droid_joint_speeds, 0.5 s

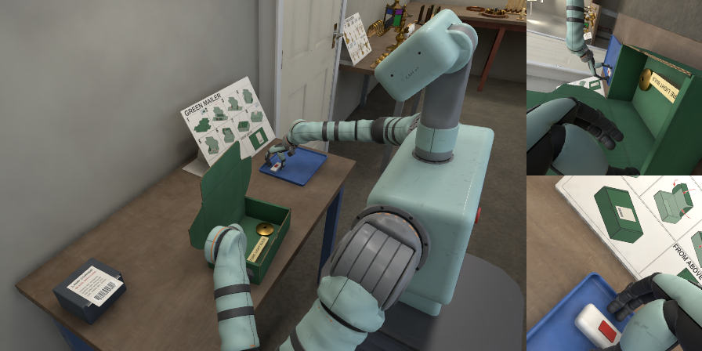R joints 39 55 -37 73 67 -52 33, 591 -383 16, 0 0 -100, 100 5 0, 43, tips 12 12 105, 18 67 105, 3 67 105. L joints 16 39 -16 130 73 -77 -21, 422 144 129, 50 -4 -87, -17 97 -14, 31, tips 12 -18 104, 17 -61 106, 4 -61 105. Torso joints 256. Base. Camera -1 616 804, 44 -68 -58, -84 -55 0

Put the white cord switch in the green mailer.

[0.00, 0.00, 0.00, 0.00, 0.00, 0.00, 0.00, 0.67, 0.000, 0.018, 0.000, 0.000, -0.016, -0.001, 0.000, -0.016, 0.000, 0.00, 0.00, 0.00, 0.00, 0.00, 0.00, 0.00, 0.62, 0.000, 0.000, 0.000, 0.000, 0.000, 0.000, 0.000, 0.000, 0.000, 0.000, 0.000, 0.000, 0.000]
